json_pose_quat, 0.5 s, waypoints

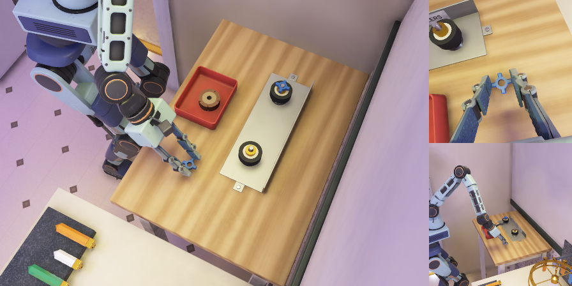R 428 -369 42, 55 -12 -83, -21 -98 0, 36. Camera 585 -753 985, -10 43 -90, 97 24 0
{"arm": {"position": [0.428, -0.369, 0.042], "rotation": [0.034, 0.950, -0.102, 0.292], "gripper": 0.036}}

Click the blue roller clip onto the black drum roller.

{"arm": {"position": [0.509, -0.333, 0.097], "gripper": 0.000}}
